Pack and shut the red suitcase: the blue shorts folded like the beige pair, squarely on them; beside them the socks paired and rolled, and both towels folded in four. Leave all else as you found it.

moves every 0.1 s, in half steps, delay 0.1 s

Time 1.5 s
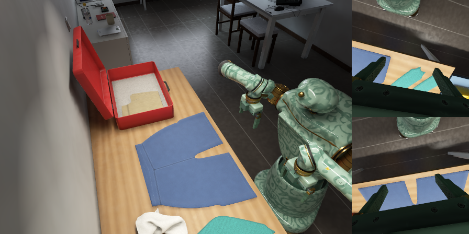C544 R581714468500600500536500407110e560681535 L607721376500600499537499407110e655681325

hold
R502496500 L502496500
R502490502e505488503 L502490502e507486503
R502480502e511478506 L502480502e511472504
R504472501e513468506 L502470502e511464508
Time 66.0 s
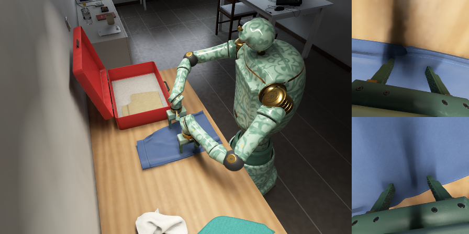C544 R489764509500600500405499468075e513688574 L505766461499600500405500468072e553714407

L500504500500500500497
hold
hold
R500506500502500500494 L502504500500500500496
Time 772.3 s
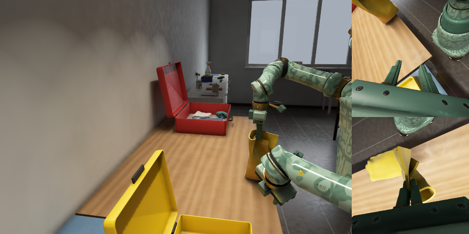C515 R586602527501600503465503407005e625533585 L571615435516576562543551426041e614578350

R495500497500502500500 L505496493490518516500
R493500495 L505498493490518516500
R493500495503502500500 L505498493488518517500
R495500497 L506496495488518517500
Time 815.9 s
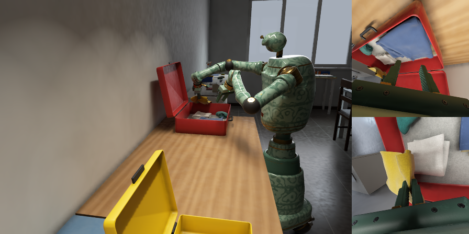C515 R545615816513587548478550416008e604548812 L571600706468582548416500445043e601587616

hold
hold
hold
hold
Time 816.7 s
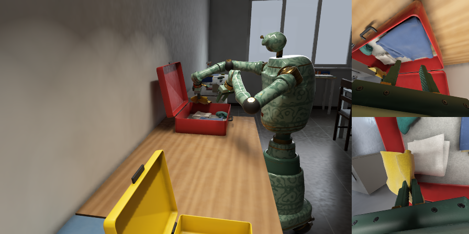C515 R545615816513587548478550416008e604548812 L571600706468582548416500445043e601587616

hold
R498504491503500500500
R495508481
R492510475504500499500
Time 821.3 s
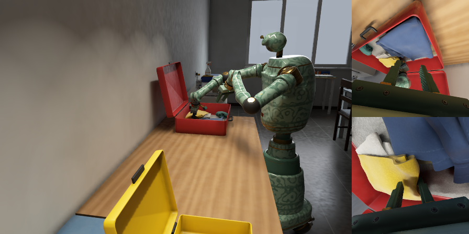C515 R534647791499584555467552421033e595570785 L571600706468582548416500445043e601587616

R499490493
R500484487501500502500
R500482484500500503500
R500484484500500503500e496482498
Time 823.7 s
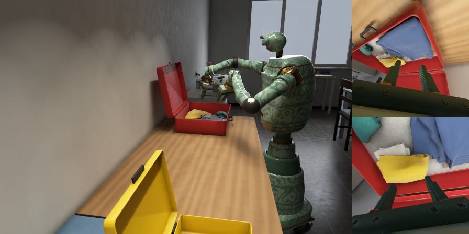C515 R550609794477596515473509404066e619544829 L571600706468582548416500445043e601587616

R501500502
hold
R501500502
hold
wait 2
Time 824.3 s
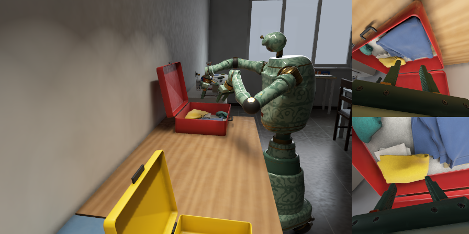C515 R550609795478596515473509404066e620544829 L572600706468582548416500445043e601587616

R500494500 L502496499e500490497
R502484499498500501500e503490500 L503486500e500466490
R502470499e507482499 L503472500e499442486
R503458500e506476498 L503458500e501430486
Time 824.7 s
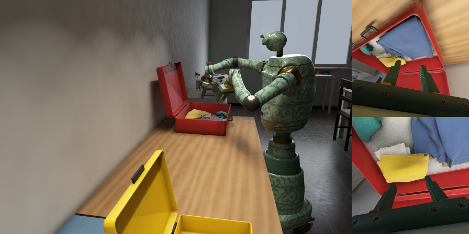C515 R550607795477596515473508404066e620543829 L572598706468582548416500445043e601584616

R503450500e507470496 L502448499e504424489
R502444499501500502500e506464495 L502444499e504424492
R500448500e506462495 L502448499e505430493
R500456500e503464495 L500454500e506440495
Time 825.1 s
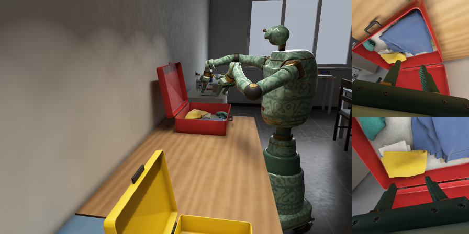C515 R550595795477596515473508404066e621537828 L572587706468582548416500445043e601568613

R500458500e503464495 L500458500e507444496
R502458499e503466495 L500460500e507446496
R500456500e503466495 L503456500e507446496
R500456500e503464495 L502454499e506444498
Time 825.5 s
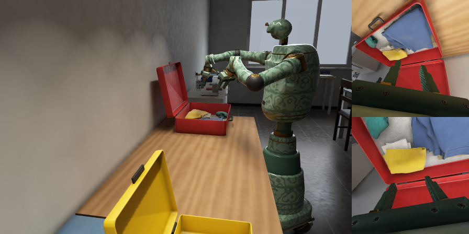C515 R550586795477596515473509404066e622529827 L572578706468582548416500445043e603555612

R500458500e503464495 L500458500e506448498
R503460500e503468495 L500460500e506450498
R500458500e502468496 L500458500e506446498
R500462500e502468496 L500462500e506446498
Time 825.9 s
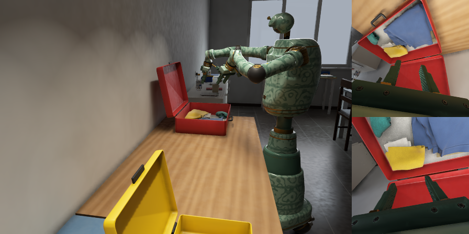C515 R550577795477596515473509404066e623521826 L572568706468582548416500445043e604544612

R500470500500500500500e501472494 L502472499e507454496
R502484499e500488497 L500482500e505468496
L500494500e502486499
R500500500
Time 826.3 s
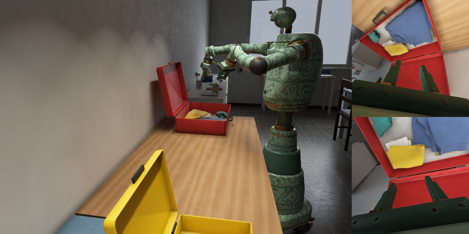C515 R550572795477596515473509404066e623516825 L572563706468582548416500445043e605534611

hold
hold
hold
R486486496502500512504 L499506477501506502500
R472474492505498525509 L497518456505512503500
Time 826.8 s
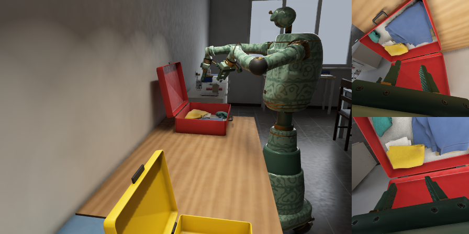C515 R550572795477596515473509404066e623516825 L571563706468582548416500445043e605534611

R467468488507498531500 L498522444508514504500
R467468488505498532504 L497522443507516502500
R466470490505498532500 L497522446507516502500
R467472491507498531505 L498522447507514502500
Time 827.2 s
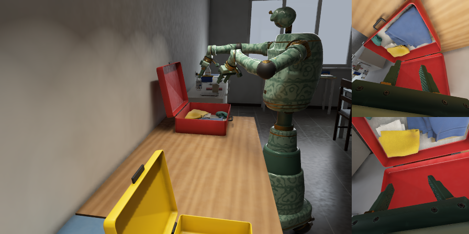C515 R543566793458589518473507404079e624516826 L571568696472579555411501454043e614538600

R468470490507498531500 L497522446507514502500
R467466488505498532504 L497522443507514502500
R467466488505498532500 L498522444507514502500
R468468490505498532504 L497522446505514503500
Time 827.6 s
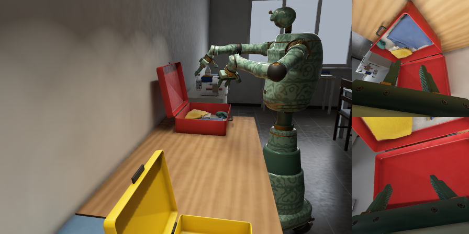C515 R536560791439576521472505404088e624517826 L571573684478576562407502464043e624539591

R468468490507498531500 L497522446505514503500
R468468490507498531505 L497522446507514502500
R468466490508498532500 L496524444507514502500
R470466489507496533504 L497522446505514503500
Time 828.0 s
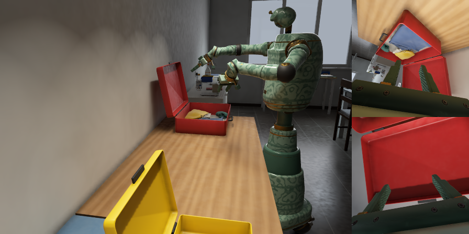C515 R529553788423560524473503404097e623519825 L570578672484572567403502475043e632540585

R470466489505496532500 L500524446505516503500
R471466490505498532505 L498524444507516502500
R470464489505498532500 L498524444506514501500
R470464489507498531504e491510489 L498522444504514502500
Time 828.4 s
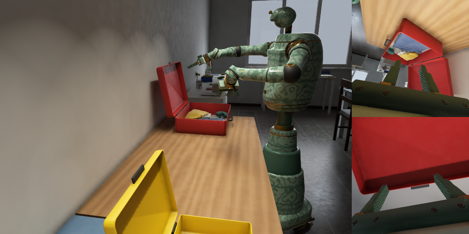C515 R522546786411539525474501403106e622522824 L570583661490568573401501486043e637540583

R471464490507498531500e490508488 L498522444505514503500
R474468490507498531500e490510488 L498522450507514502500
R485480494504498520500 L499514470
R496492498501500507500 L500504490
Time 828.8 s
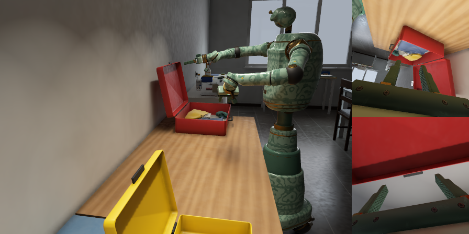C515 R516539784405517525475500403110e620524821 L570587649497564577400500497043e638542582

hold
hold
hold
hold
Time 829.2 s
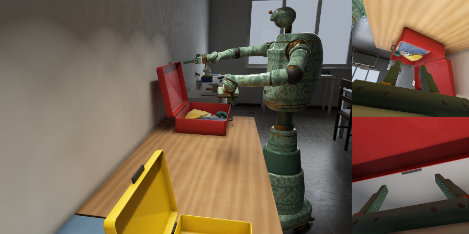C515 R515538783404514525475500403110e619524820 L570588647498564577400500497043e638542583

R500500500
R502500499
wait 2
R500498500
hold
R487500503
R466502509
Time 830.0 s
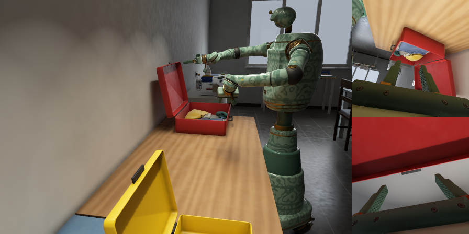C515 R515538783404514525475500403110e619524820 L570588648498564577400500497043e638542583

R450504512
R446504513
R447504515e477492472
R447504515e477492469
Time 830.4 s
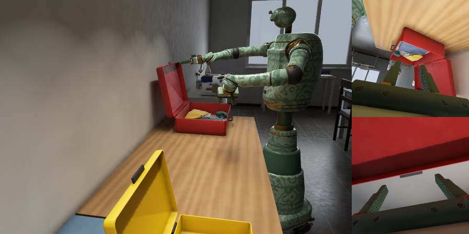C515 R505539785404514525475500403110e616525816 L569588648498564577400500497043e638542583

R459500513e481494474
R481500505
hold
hold
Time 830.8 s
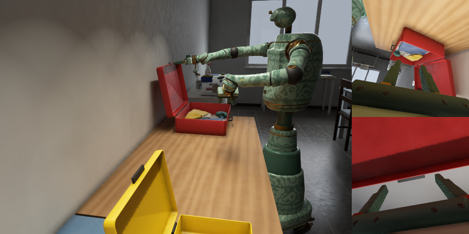C515 R497539788404514525475500403110e612523811 L569588647498564577400500497043e638542583

hold
R501500507513498497495
R503500513525494492490
R504498517531494490500
